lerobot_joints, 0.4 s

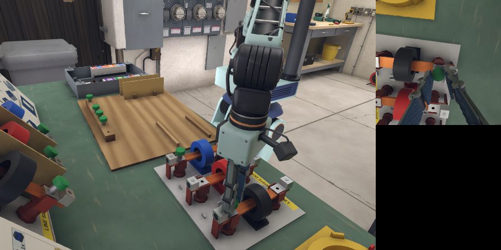R joints -50 59 -13 54 12 68 108, 502 462 102, 0 0 -100, 94 35 0, 25. Torso joints 412. Base. Camera 816 727 491, -50 -72 -48, -83 55 5
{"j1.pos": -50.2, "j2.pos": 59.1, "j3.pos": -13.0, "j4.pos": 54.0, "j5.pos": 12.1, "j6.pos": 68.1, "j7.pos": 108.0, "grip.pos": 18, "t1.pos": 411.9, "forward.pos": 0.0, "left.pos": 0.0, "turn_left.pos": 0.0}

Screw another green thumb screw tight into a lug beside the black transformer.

{"j1.pos": -50.2, "j2.pos": 59.2, "j3.pos": -13.0, "j4.pos": 54.0, "j5.pos": 12.1, "j6.pos": 68.1, "j7.pos": 108.1, "grip.pos": 29, "t1.pos": 411.9, "forward.pos": -0.1, "left.pos": 0.0, "turn_left.pos": 0.0}
